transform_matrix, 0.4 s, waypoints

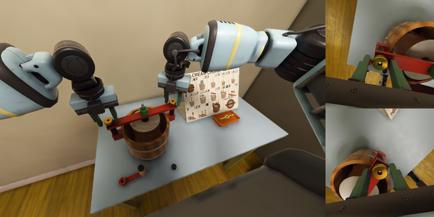R 519 -169 243, 0 -1 -100, -64 -77 0, 41. L 491 88 245, 0 0 -100, 10 -99 0, 42. Base. Head -18 45. Camera 200 -24 548, 67 -21 -71, -30 -95 0
right matrix: 0.772 -0.636 0.003 0.519 -0.636 -0.772 -0.008 -0.169 0.007 0.004 -1.000 0.243; gripper: 0.041
left matrix: 0.995 0.104 0.003 0.491 0.104 -0.995 0.004 0.088 0.004 -0.004 -1.000 0.245; gripper: 0.042
base: 0.000 0.000 0.000
head: -0.306 0.785

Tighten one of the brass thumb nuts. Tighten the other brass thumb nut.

right matrix: 0.978 0.207 0.002 0.519 0.207 -0.978 -0.004 -0.169 0.001 0.005 -1.000 0.243
left matrix: 0.534 0.846 0.001 0.491 0.846 -0.534 0.006 0.089 0.006 -0.003 -1.000 0.245
